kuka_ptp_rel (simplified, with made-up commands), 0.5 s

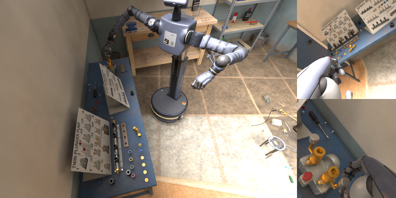R joints 44 102 -75 98 82 -24 20, 408 -603 963, 0 0 -100, 97 -24 0, 17, tips 14 31 124, 25 63 125, 6 62 125, -10 42 56, -22 42 51. L joints 110 100 -93 109 104 -71 -19, 419 460 1154, 0 0 -100, -88 48 0, 23, tips 17 -21 106, 16 -73 108, 6 -44 74, -10 -40 66, -21 -39 60. Torso joints 771. Base. Camera 1127 666 1860, -46 -44 -77, -66 75 -4

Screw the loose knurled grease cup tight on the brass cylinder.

R: PTP_REL {A1 8.13, A2 -5.68, A3 -2.39, A4 6.88, A5 -31.14, A6 -31.37, A7 60.01}
R: GRIP(2.4)
L: PTP_REL {A1 -0.04, A2 -0.06, A3 -0.04, A4 -0.06, A5 -0.01, A6 0.06, A7 -0.01}
L: GRIP(22.9)
